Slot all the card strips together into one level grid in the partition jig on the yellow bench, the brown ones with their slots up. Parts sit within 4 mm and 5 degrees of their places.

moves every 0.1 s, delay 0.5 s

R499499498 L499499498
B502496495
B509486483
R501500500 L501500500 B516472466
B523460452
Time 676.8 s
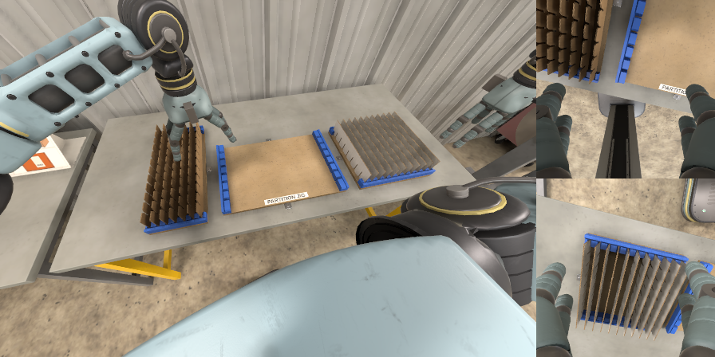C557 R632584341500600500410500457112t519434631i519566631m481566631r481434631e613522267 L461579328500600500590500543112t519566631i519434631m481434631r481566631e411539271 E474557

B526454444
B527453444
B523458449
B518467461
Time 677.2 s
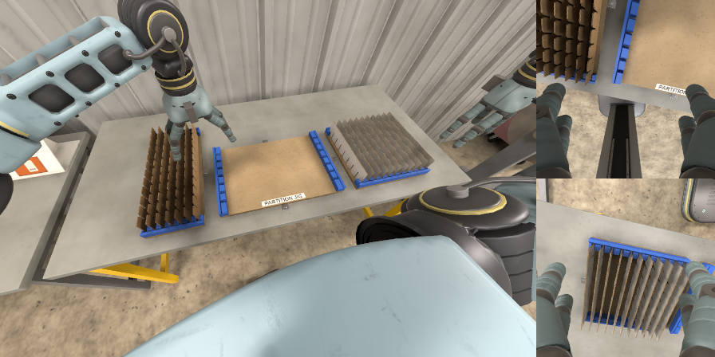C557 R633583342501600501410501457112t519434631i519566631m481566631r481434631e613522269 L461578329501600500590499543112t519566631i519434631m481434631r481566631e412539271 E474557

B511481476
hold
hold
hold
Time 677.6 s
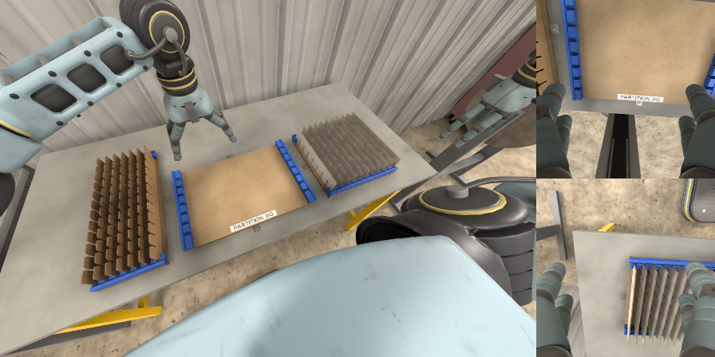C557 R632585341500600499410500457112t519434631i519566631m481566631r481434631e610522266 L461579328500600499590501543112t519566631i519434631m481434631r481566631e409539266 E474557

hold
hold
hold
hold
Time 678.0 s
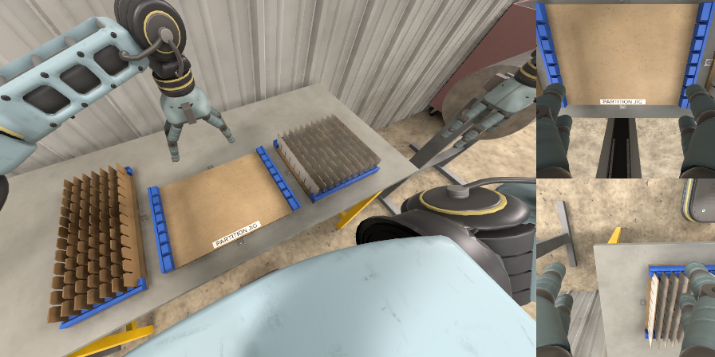C557 R631584341500600500410500457112t519434631i519566631m481566631r481434631e611521265 L460579327500600500590500543112t519566631i519434631m481434631r481566631e409539270 E474557

hold
hold
hold
hold
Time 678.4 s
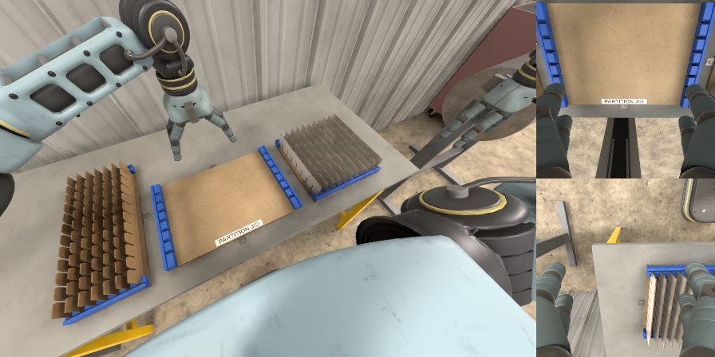C557 R633584342500600500410500457112t519434631i519566631m481566631r481434631e613522268 L461579328500600500590500543112t519566631i519434631m481434631r481566631e412539272 E474557

hold
E501500
E517500
E544500
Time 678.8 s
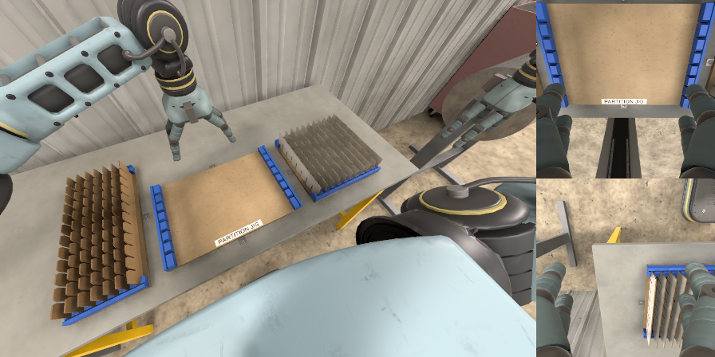C557 R632584342500600500410500457112t519434631i519566631m481566631r481434631e613522267 L461579328500600500590500543112t519566631i519434631m481434631r481566631e411539272 E474557

E571500
E582500
E570500
hold
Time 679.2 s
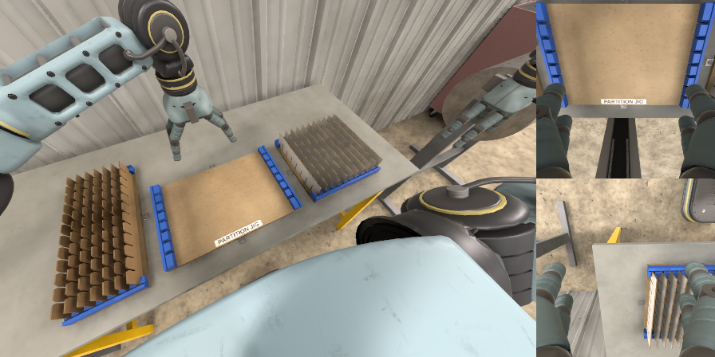C557 R633584341500600500409500458112t519434631i519566631m481566631r481434631e613522267 L461579328500600500590500543112t519566631i519434631m481434631r481566631e411539272 E474557

hold
hold
hold
hold
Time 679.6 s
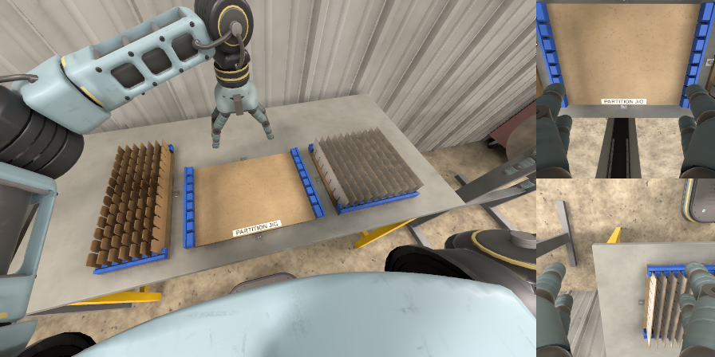C557 R657584301500600500401500483112t519434631i519566631m481566631r481434631e618522235 L488579335500600500598500517112t519566631i519434631m481434631r481566631e425539294 E490557

hold
hold
R495500500t500511500i500490500m500490500r500510500 L495502499t500489500i500511500m500511500r500489500
R490500503t500512500i500488500m500488500r500512500 L490505499t500488500i500512500m500512500r500488500
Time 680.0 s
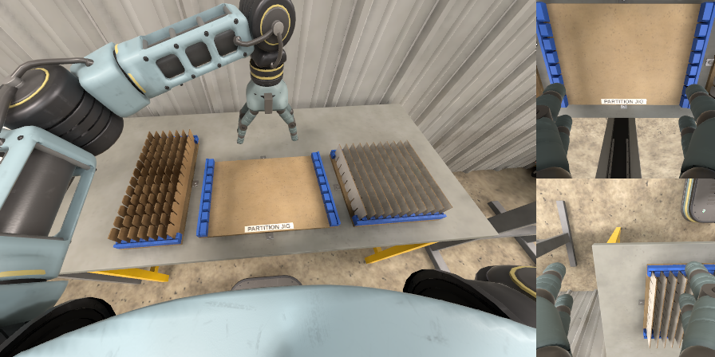C557 R663584284500600500400500494112t519434631i519566631m481566631r481434631e617522223 L499579336500600500600500507112t519566631i519434631m481434631r481566631e432539301 E496557

R481502506t500511500i500489500m500489500r500511500 L481510500t500489500i500511500m500511500r500489500
R473503510t500510499i500490499m500490499r500510499 L473513501t500489499i500511499m500511499r500489499
R466504512t500511500i500489500m500489500r500511500 L466517502t500489500i500511500m500511500r500489500
R462505514t500511500i500489500m500489500r500511500 L462520502t500488500i500511500m500511500r500489500
R460506515t500512500i500489500m500489500r500512500 L460521502t500488500i500512500m500512500r500488500
R460506515t500512500i500489500m500489500r500511500 L460522502t500488500i500512500m500512500r500488500
R460506515t500512500i500489500m500489500r500511500 L460522502t500488500i500511500m500511500r500489500
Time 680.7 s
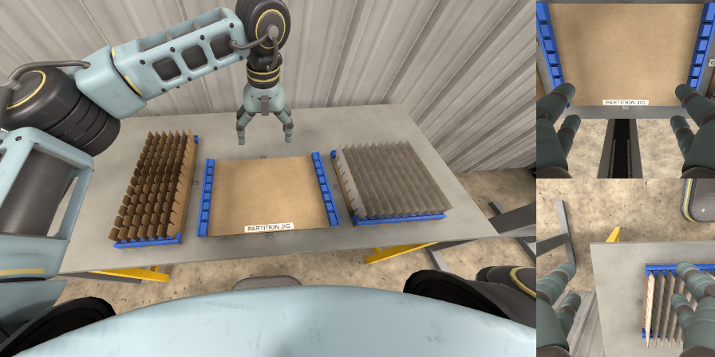C557 R660585285500600500400500494094t519445631i519555632m481555632r481445632e617521222 L496581336500600500600500506094t519555631i519444631m481444631r481556631e429540301 E496557

R460506515t500512500i500488500m500488500r500511500 L460522502t500488500i500512500m500512500r500488500
R460506516t500512500i500488500m500488500r500512500e504503507 L460522502t500488500i500512500m500512500r500488500
R460506516t500512500i500488500m500488500r500512500 L460521502t500488500i500512500m500512500r500488500
R460506516t500513500i500487500m500487500r500513500 L460521502t500488500i500513500m500513500r500487500
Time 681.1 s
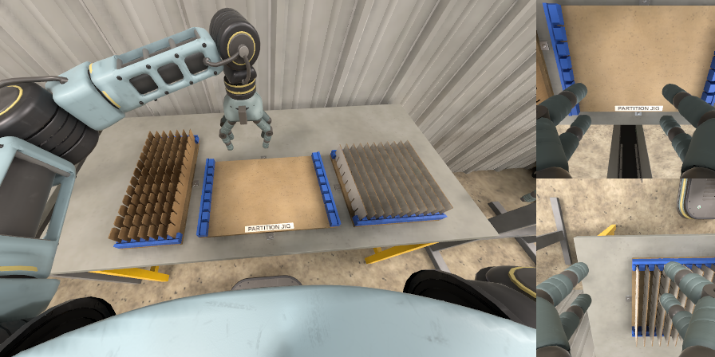C557 R649587290501600500400501494069t519458631i519544631m481544631r481456631e616519222 L485587337500600500600500506069t519541631i519456631m481456631r481544631e419544299 E496557

R460506515t500511500i500487500m500487500r500513500 L460521502i500513500m500513500r500487500
R460506515t500506500i500488500m500488500r500512500 L460522502t500494500i500511500m500508500r500489500
R460506515t500503500i500494500m500494500r500506500 L460522502t500496500i500506500m500506500r500494500
R460506515500499501500t500503499i500496499m500496499r500504499 L460522502t500497499i500504498m500505498r500496498
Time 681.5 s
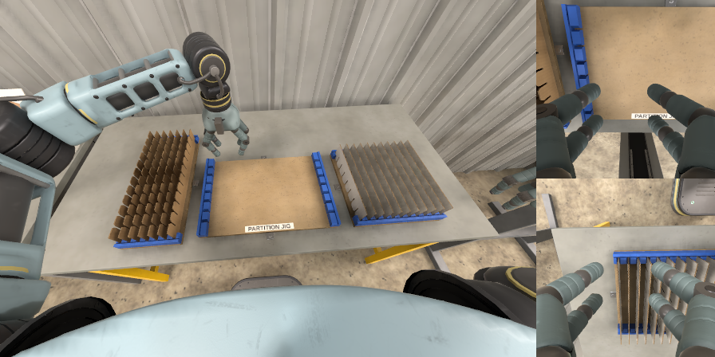C557 R635589296501600500400501494042t519473631i519531632m481531632r481469632e616519223 L471595338500600500600500507041t519527631i519470631m481470631r481530631e408548295 E496557

R460506515t500501500 L460522503t500492497i500511496m500512496r500489496
R460506516 L460522502t500499500i500501500m500502500r500499500
R460506516i500499500m500499500r500501500 L460522502t500501501
R461506515 L460521502
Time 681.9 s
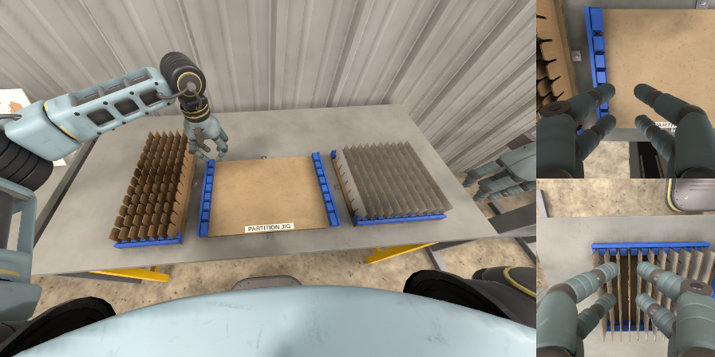C557 R622592302501600500400501494014t519486631i519517632m481517632r481483632e618520227 L457603339500600500600500506015t519515631i519484632m481483631r481516631e399551289 E496557

R462506514 L462521502
R466505513 L465518502t500501500
R470504512 L470516501
R477503508 L478512501
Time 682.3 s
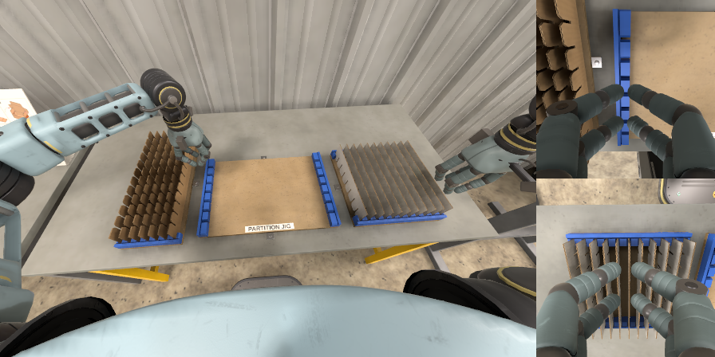C557 R608594308500600500400500493009t519488631i519513631m481513631r481487631e621523234 L444611341500600500600500507001t519509630i519491629m481491629r481509629e393554284 E496557

R484502505 L484508500
hold
R497500500 L496501499
hold
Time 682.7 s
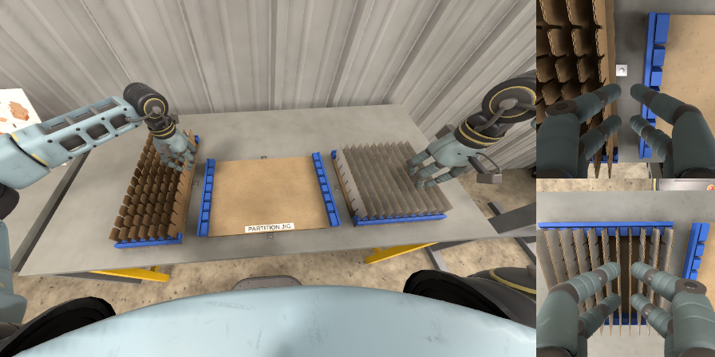C557 R595596314500600500400500493009t519488631i519513631m481513631r481487631e624532243 L431618342500600500600500507008t519512631i519488631m481488631r481512631e388556278 E496557

hold
hold
hold
hold
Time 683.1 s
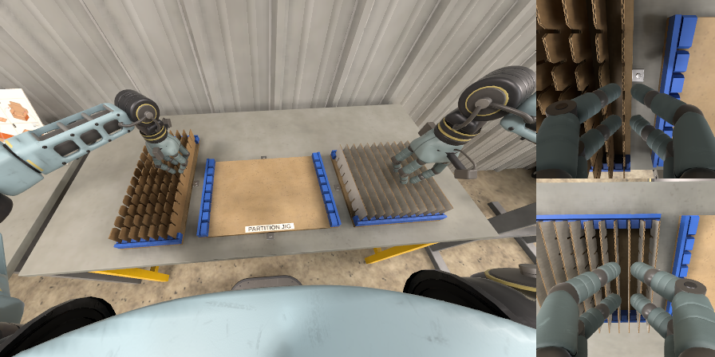C557 R589597316500600500400500493009t519488631i519513631m481513631r481487631e625541249 L424622342500600500600500506009t519513631i519488631m481488631r481512631e386557276 E496557

R499499497 L500499498
hold
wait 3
L500509499
L499518499
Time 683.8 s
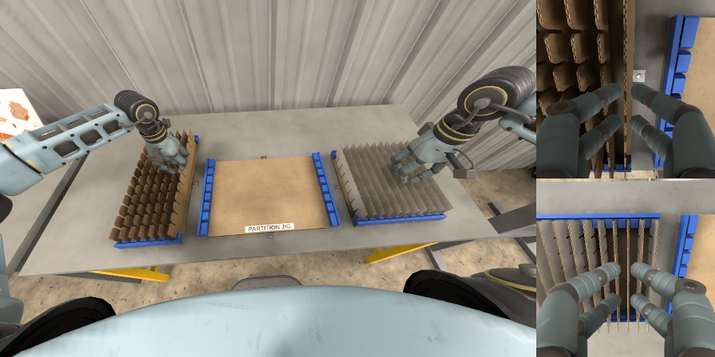C557 R588597317500600500400500493009t519488631i519513631m481513631r481487631e625541249 L424622342500600500600500507009t519513631i519488631m481488631r481512631e386557276 E496557

L499523499
L499520499t500495500i500505500m500505500r500495500
L499514499
L499507499t500495500i500505500m500505500r500495500
Lt500495500i500505500m500505500r500495500
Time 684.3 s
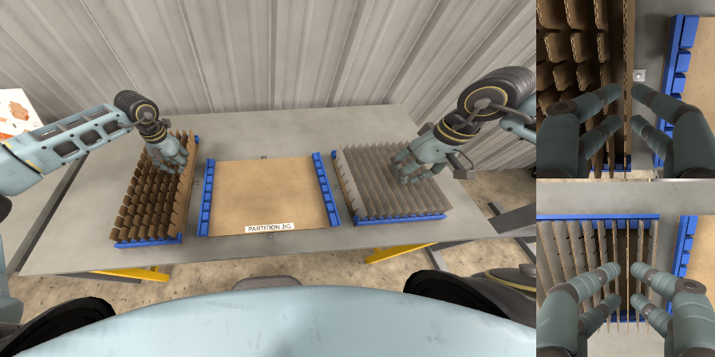C557 R588597316500600500400500493009t519488631i519513631m481513631r481487631e625541249 L424622342500600500600500507009t519513631i519488631m481488631r481512631e386557276 E496557

Lt500497499i500505498m500505498r500495498
Lt500493496i500512494m500512494r500488494
Lt500489493i500519489m500519489r500482489
Lt500488494r500482490
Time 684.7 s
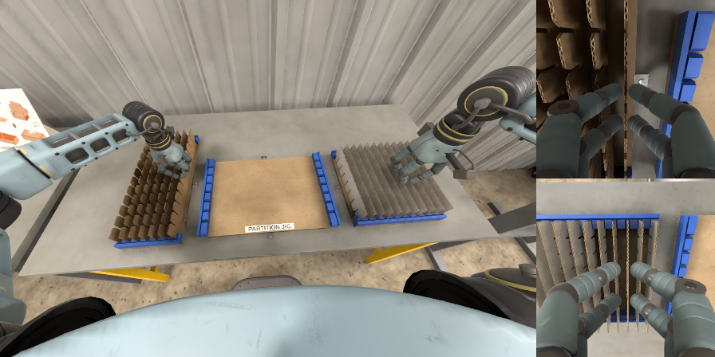C557 R588597316500600500400500493009t519488631i519513631m481513631r481487631e625541249 L424630342500600500600500507003t519509631i519490631m481491631r481510631e387560276 E496557

L500499499
L500493499t500489495
L500484499
L501471499
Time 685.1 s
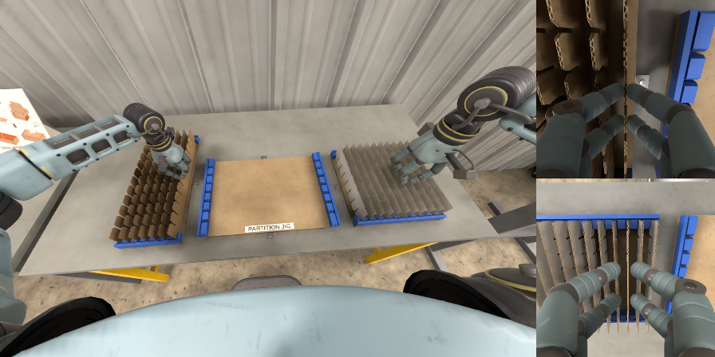C557 R588597316500600500400500493009t519488631i519513631m481513631r481487631e625541249 L423630342500600500600500507000t519507631i519492631m481493631r481508631e387560277 E496557

L504461500500502500500
L511456502500507500500
L519457504500512500500
L527468506500517500500e513487517
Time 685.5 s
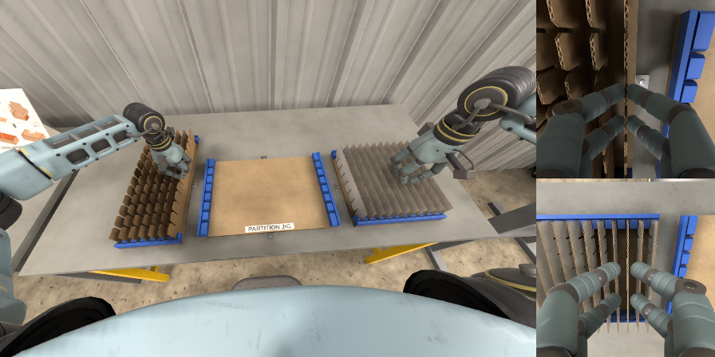C557 R588597316500600500400500493009t519488631i519513631m481513631r481487631e625541249 L424629342500600500600500507000t519507630i519493631m481494631r481507631e387560276 E496557

L533479507500521500500
L536490508500523500500
L538496508500524500500
L538499508500523500500
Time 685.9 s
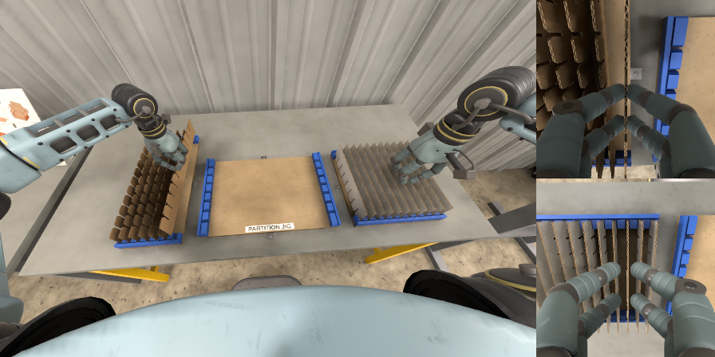C557 R588597316500600500400500493009t519488631i519513631m481513631r481487631e625541249 L426616343500600500600500502000t519507630i519493631m481494631r481507631e387556277 E496557

L538500508500524500500
L538500508500524500500
L538500508500524499500
L538499508500524499500
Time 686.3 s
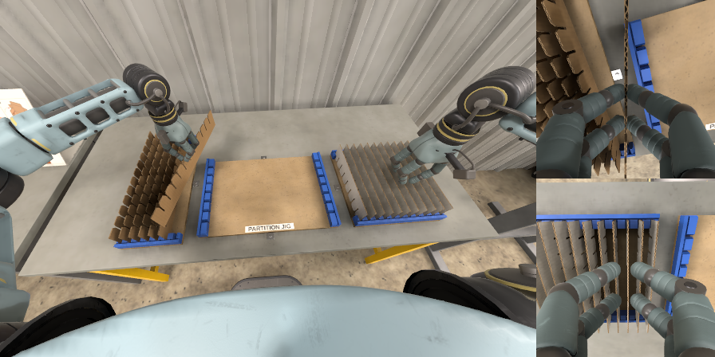C557 R588597316500600500400500493009t519488631i519513631m481513631r481487631e625541249 L437609346500600500597500477000t519507630i519493631m481494631r481507631e391553282 E496557

L537499508500523499500
L537499508501524500500
L538499507501524500500
L538499507501524500500
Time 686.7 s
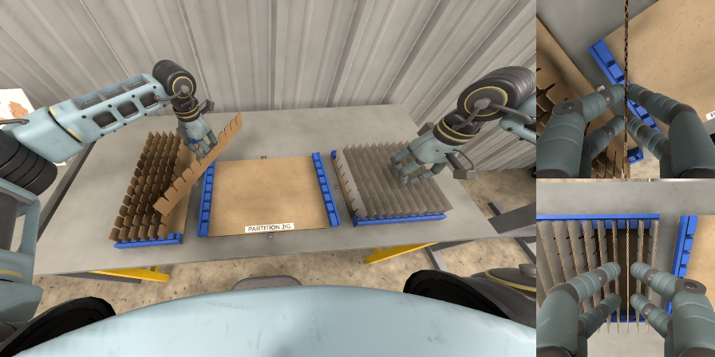C557 R588597316500600500400500493009t519488631i519513631m481513631r481487631e625541249 L451609349499600500587500450000t519507630i519493631m481494631r481507631e400553290 E496557

L537499508500523499500
L537500508500523499500
L537502508501524499500
L537509508501524500500
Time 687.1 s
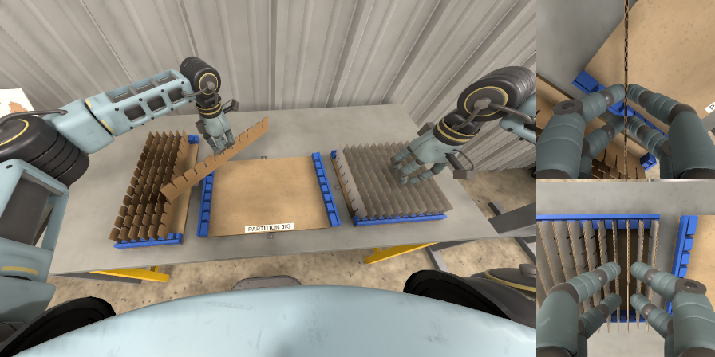C557 R588597316500600500400500493009t519488631i519513631m481513631r481487631e625541249 L464609352500600499569500428000t519507630i519493631m481494631r481507631e410553295 E496557

L537516508501524500500
L534524507501522500500
L531527506501520499500
L523524504501515499500
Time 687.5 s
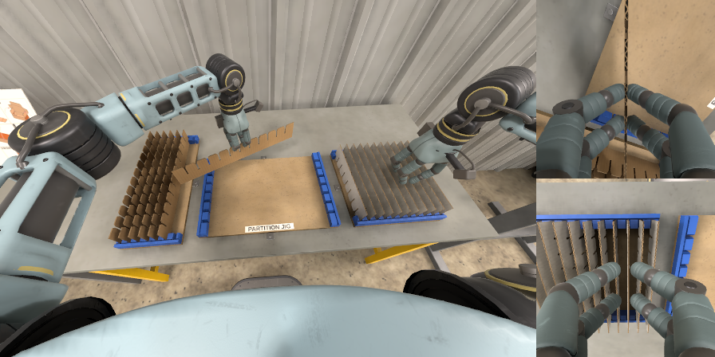C557 R588597316500600500400500493009t519488631i519513631m481513631r481487631e625541249 L477609355500600499546499411000t519507630i519493631m481494631r481507631e422553300 E496557

L516518502501510499500
L508510500501506500500
hold
hold
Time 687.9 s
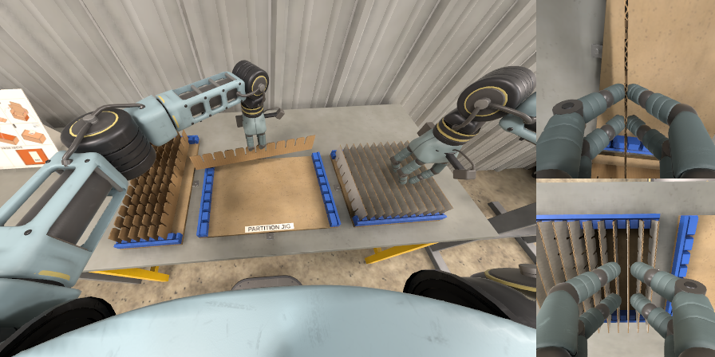C557 R588597316500600500400500493009t519488631i519513631m481513631r481487631e625541249 L490615358499600499519500402000t519507630i519493631m481494631r481507631e436555302 E496557

hold
hold
hold
hold
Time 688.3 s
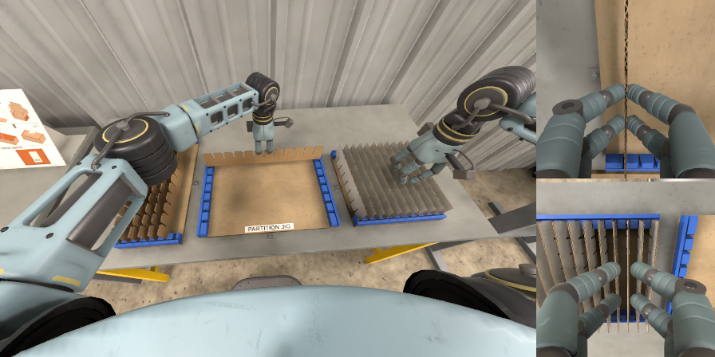C557 R588597316500600500400500493009t519488631i519513631m481513631r481487631e625541249 L496621359500600500507500400000t519507630i519493631m481494631r481507631e445558301 E496557

L498499499
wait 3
L499503499
L499507499
L499511499
L499512499
L499514499
L499515499
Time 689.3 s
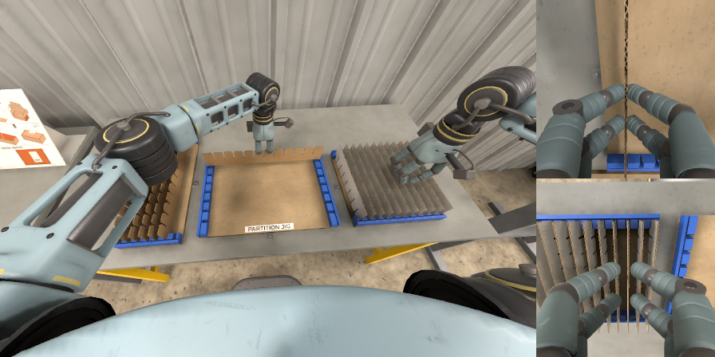C557 R588597316500600500400500493009t519488631i519513631m481513631r481487631e625541249 L496621359500600500507500400000t519507630i519493631m481494631r481507631e446558301 E496557

L499514499
L499511498
L499507498
hold
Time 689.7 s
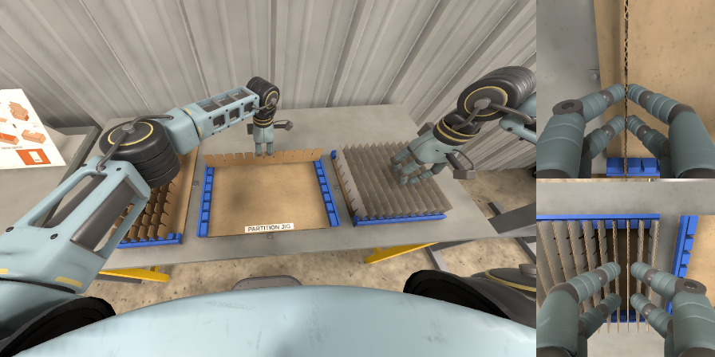C557 R588597316500600500400500493009t519488631i519513631m481513631r481487631e625541249 L496625359500600500507500400000t519507630i519493631m481494631r481507631e447560301 E496557

hold
hold
hold
L499500499t500495498i500509496m500509496r500491496
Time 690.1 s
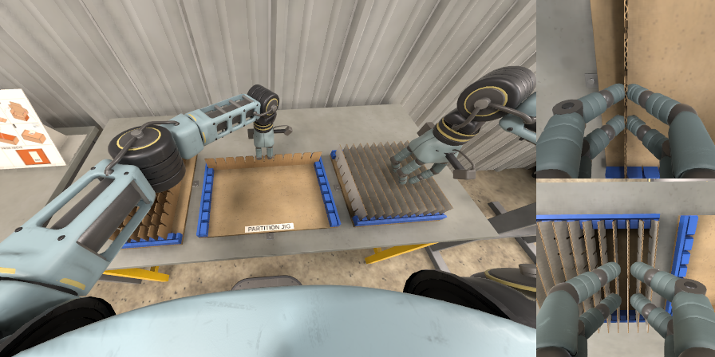C557 R588597316500600500400500493009t519488631i519513631m481513631r481487631e625541249 L496630360500600500507500400000t519507630i519493631m481494631r481507631e448562300 E496557

L499499499t500501500i500500501m500500501r500500501
Lt500502500i500498500m500498500r500502500
Lt500504500i500496500m500496500r500504500
Lt500507500i500493499m500493499r500507499
Lt500507500i500493499m500492499r500507499
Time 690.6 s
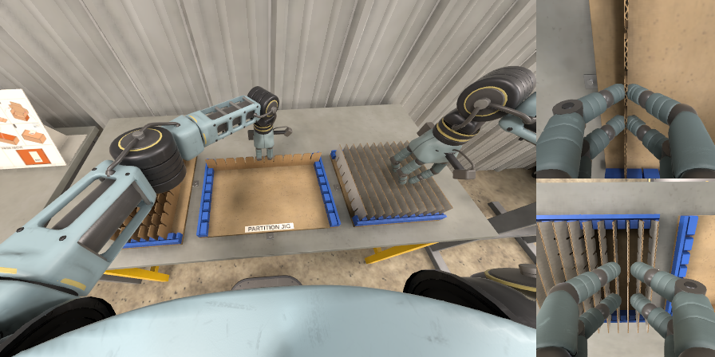C557 R588597316500600500400499493009t519488631i519513631m481513631r481487631e625541249 L496630360500600500507500400000t519507630i519493630m481494631r481507631e448562300 E496557

Lt500504500i500495500m500495500r500505500
L499498498r500502500
L499494498
L498488498
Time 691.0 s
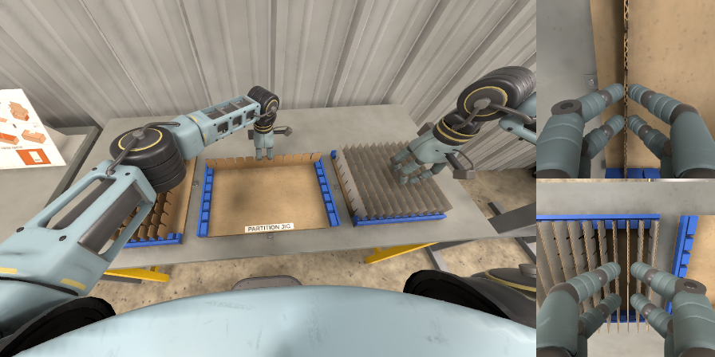C557 R588597316500600500400500493009t519488631i519513631m481513631r481487631e625541249 L496630360500600500507500400002t519509631i519491631m481491631r481510631e449562300 E496557

L496479498500498500500
L492474497500496500500
L483474495500491500500
L475479493500487500500
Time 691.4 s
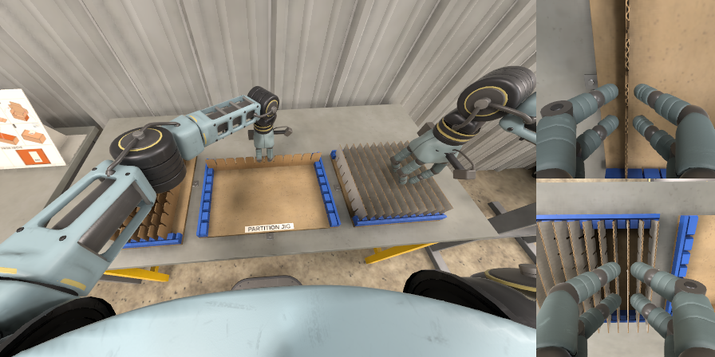C557 R588597316500600500400500493009t519488631i519513631m481513631r481487631e625541249 L496630360500600500507500400014t519516631i519485631m481485631r481516631e448562300 E496557

L466487491500482499500
L461494490499479499500t500497500i500503500m500503500r500497500
L459498489499477500500i500505499m500505499r500496499
L458500489499476500500i500503500m500503500r500497500
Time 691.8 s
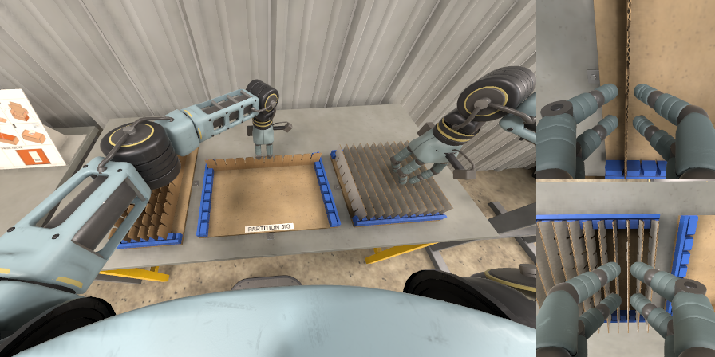C557 R588597316499600500400499493009t519488631i519513631m481513631r481487631e625541249 L495625359500600500509500400015t519516631i519485631m481484631r481516631e445559301 E496557

L459500489500476500500t500497499i500506498m500506498r500495498
L458500489500476500500t500501500i500499500m500499500r500501500
L458499489500477500500t500496499i500506498m500506498r500495498
L458499489499477500500t500493497i500510496m500510496r500490496
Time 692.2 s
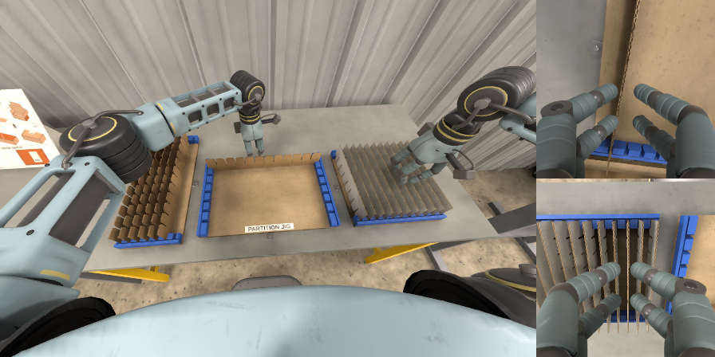C557 R588597316499600500400499493009t519488631i519513631m481513631r481487631e625541249 L485619357500600501527501404014t519515631i519485631m481485631r481515631e432557301 E496557

L458499490499477500500t500491496i500513494m500513494r500487494
L458500490499476500500t500503501i500495502m500495502r500504502
L458500490500476500500t500505503r500506503
L458500489500477500500
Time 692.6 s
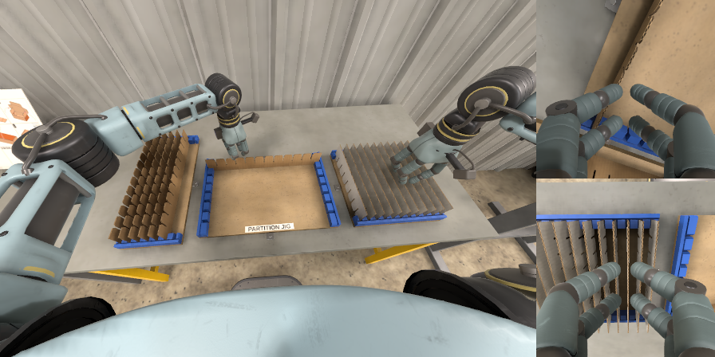C557 R588597316499600500400499493009t519488631i519513631m481513631r481487631e625541249 L471619354500600501554501416006t519512630i519490630m481490630r481511630e418557298 E496557

L458499489500477500500
L458499489499477500500
L458500489499476500500
L458500489499476501500
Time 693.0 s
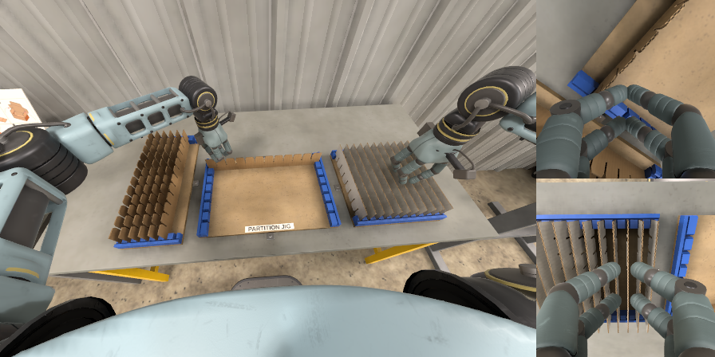C557 R588597316499600500400499493009t519488631i519513631m481513631r481487631e625541249 L457619351500600500575500434000t519508629i519495628m481494628r481507628e406557293 E496557

L459500489500477501500
L459500490500477501500
L462504491500479500500
L466509492500481500500
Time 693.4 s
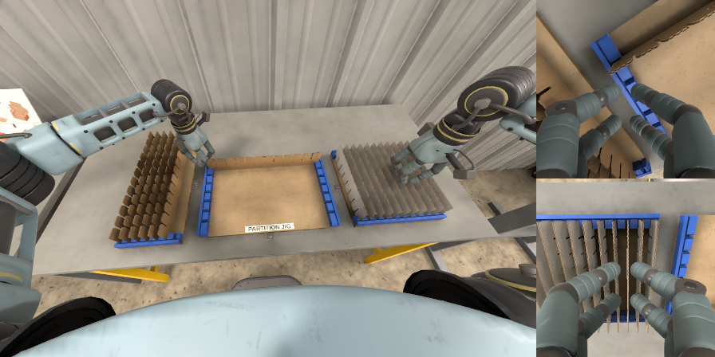C557 R588597316499600500400499493009t519488631i519513631m481513631r481487631e625541249 L442619347501600501591500458008t519513631i519488631m481488631r481512631e396557286 E496557

L474511493500485500500
L481511494500489500500
hold
L496503498
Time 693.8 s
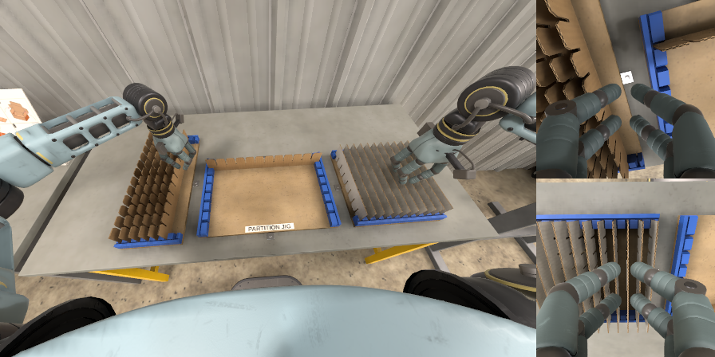C557 R588597316499600500400499493009t519488631i519513631m481513631r481487631e625541249 L428619344500600500599500485008t519513631i519488631m481488631r481512631e388557279 E496557

L499500499
hold
hold
hold
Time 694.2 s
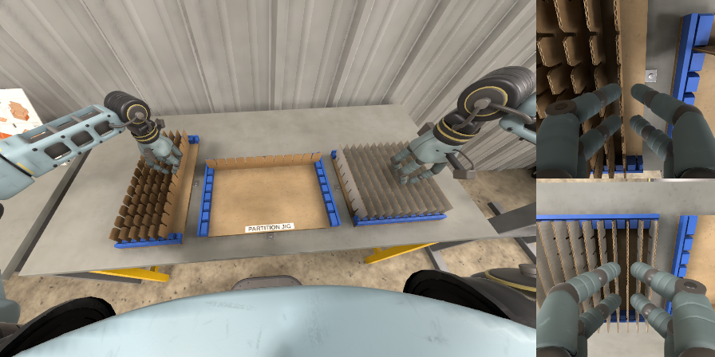C557 R588597316500600500400500493009t519488631i519513631m481513631r481487631e625541249 L418623342500600500600500505009t519513631i519488631m481488631r481512631e384557274 E496557

hold
L501500499
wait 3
L500507499
L501514499
L501518499
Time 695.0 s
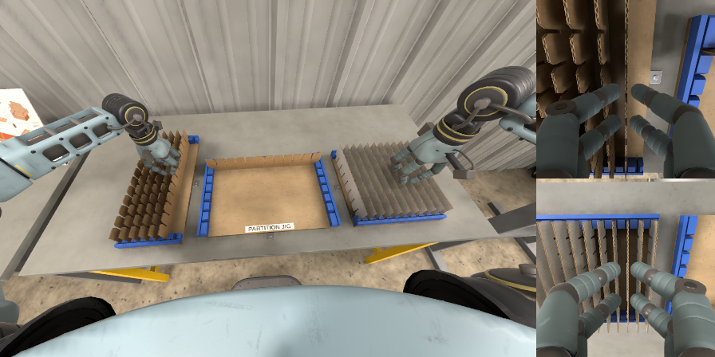C557 R588597316500600500400500493009t519488631i519513631m481513631r481487631e625541249 L417623342500600500600500507009t519513631i519488631m481488631r481512631e384558273 E496557

L500517499t500494499i500504500m500504500r500496500
L499511499
L499507499t500494500i500504500m500504500r500496500
L499502499t500496500i500504500m500505500r500495500
